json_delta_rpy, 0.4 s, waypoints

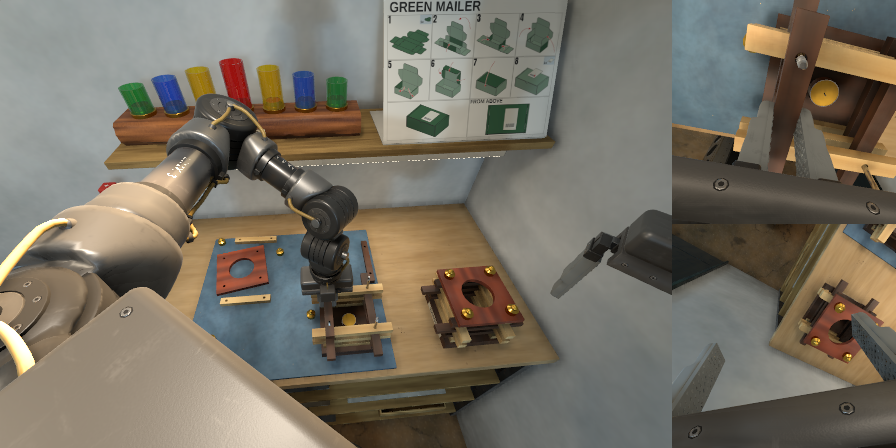R 404 -157 468, 0 0 -100, 19 98 0, 110. L 392 236 147, 0 0 -100, 59 -80 0, 19. Base. Head 32 46. Camera 119 42 762, 59 37 -72, 53 -85 0

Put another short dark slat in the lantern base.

{"right": {"position": {"x": 0.2, "y": 0.3, "z": 0.0}}, "left": {"position": {"x": 0.0, "y": 0.3, "z": -23.3}, "rotation": {"roll": -0.4, "pitch": -0.1, "yaw": 0.0}, "grip": 0.26}}
